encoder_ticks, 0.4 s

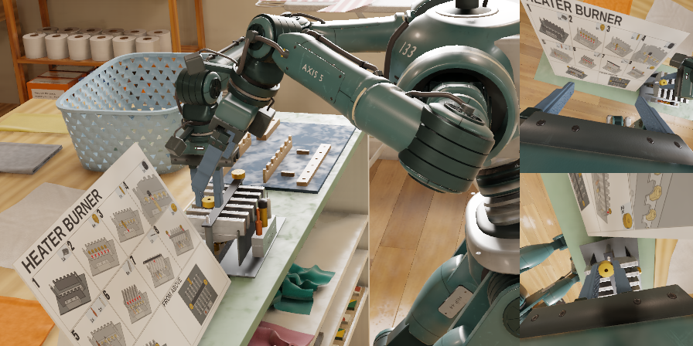R joints 90 -5 -91 67 91 -89 -13, 463 102 142, -1 1 -100, 100 -8 -1, 24. L joints 1 101 26 129 98 -81 40, 386 337 312, 47 -3 -88, -7 -100 -1, 110. Torso joints 379. Base. Camera 88 1441 792, 19 -90 -40, -98 -18 -5
3074,1987,1014,2813,3085,1035,1903,24,2055,3200,2339,3513,3157,1126,2498,110,379,0,0,2048

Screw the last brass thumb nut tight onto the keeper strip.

3055,1981,1004,2803,3069,1052,1898,0,2055,3200,2339,3513,3158,1126,2497,110,379,0,0,2048
